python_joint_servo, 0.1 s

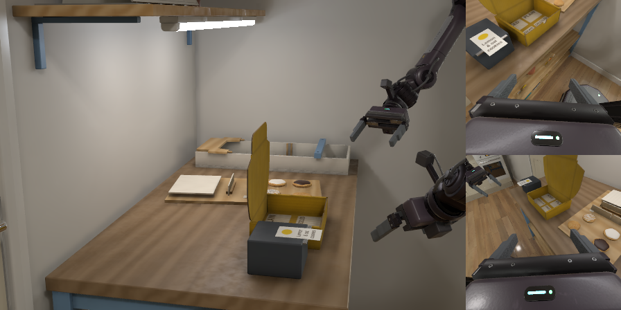R joints 5 95 -61 110 14 26 -122, 401 -307 175, 55 67 -50, 76 -64 -2, 110. L joints 13 65 -46 98 -32 12 -147, 445 205 98, 32 -68 -65, -91 -41 -2, 110. Torso joints 905. Base. Camera 744 1285 509, 3 -97 -23, -100 -3 0
right.servo_j([0.085, 1.654, -1.072, 1.920, 0.242, 0.458, -2.123])
right.gripper.move(0.110)
left.servo_j([0.219, 1.137, -0.799, 1.712, -0.562, 0.212, -2.569])
left.gripper.move(0.110)
torso.move(0.905)
base.move(0.000, 0.000, 0.000)

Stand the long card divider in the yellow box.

right.servo_j([0.086, 1.654, -1.070, 1.920, 0.240, 0.458, -2.122])
left.servo_j([0.220, 1.137, -0.799, 1.712, -0.564, 0.212, -2.568])
